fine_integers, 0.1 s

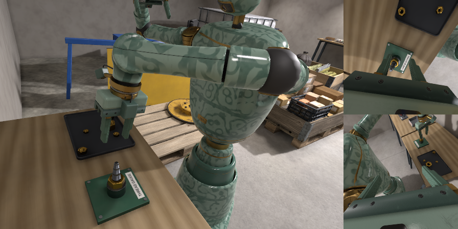R 301 -240 389, 13 77 -62, 98 -20 -4, 110. L 605 142 144, 15 -5 -99, -99 -9 -14, 48. Camera 763 568 476, -53 -69 -50, -83 54 13
30141,-23956,38854,-18769,-14987,-8654,11000,60480,14185,14358,-22678,20716,-2273,4760

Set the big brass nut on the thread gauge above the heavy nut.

30126,-23943,38867,-18773,-14993,-8664,11000,58678,9104,13966,-24460,17926,-4411,4436
